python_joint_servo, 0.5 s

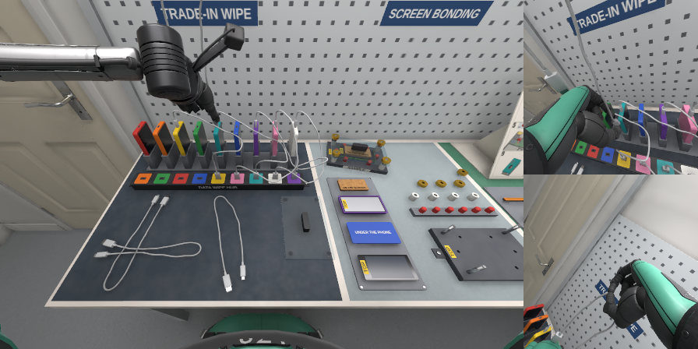R joints 123 19 -80 86 74 -50 43, 531 137 520, 43 38 -82, 63 53 57, 0, tips 18 40 107, 20 52 108, 7 45 64, -10 43 57, -21 42 52. L joints 119 47 -107 121 53 -78 116, 532 117 248, 32 -22 -92, -84 -51 -17, 9, tips 15 -29 124, 16 -64 125, 6 -43 74, -10 -41 66, -21 -39 59. Torso joints 285. Base. Head 0 43. Camera 118 0 488, 67 0 -74, 0 -100 0
right.servo_j([2.153, 0.330, -1.399, 1.495, 1.298, -0.870, 0.746])
right.gripper.move(0.000)
right.move_thumb(0.018, 0.040, 0.107)
right.move_index(0.020, 0.052, 0.108)
right.move_middle(0.007, 0.045, 0.064)
right.move_ring(-0.010, 0.043, 0.057)
right.move_little(-0.021, 0.042, 0.052)
left.servo_j([2.076, 0.822, -1.868, 2.108, 0.927, -1.360, 2.026])
left.gripper.move(0.009)
left.move_thumb(0.015, -0.029, 0.124)
left.move_index(0.016, -0.064, 0.125)
left.move_middle(0.006, -0.043, 0.074)
left.move_ring(-0.010, -0.041, 0.066)
left.move_little(-0.021, -0.039, 0.059)
torso.move(0.285)
base.move(0.000, 0.000, 0.000)
head.move(-0.001, 0.756)

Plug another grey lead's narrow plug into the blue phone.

right.move_thumb(0.018, 0.045, 0.104)
right.move_index(0.020, 0.047, 0.105)
right.move_middle(0.007, 0.044, 0.064)
left.gripper.move(0.000)
left.move_thumb(0.015, -0.035, 0.124)
left.move_index(0.017, -0.056, 0.126)
left.move_middle(0.006, -0.043, 0.073)
left.move_ring(-0.010, -0.040, 0.066)
left.move_little(-0.022, -0.039, 0.060)
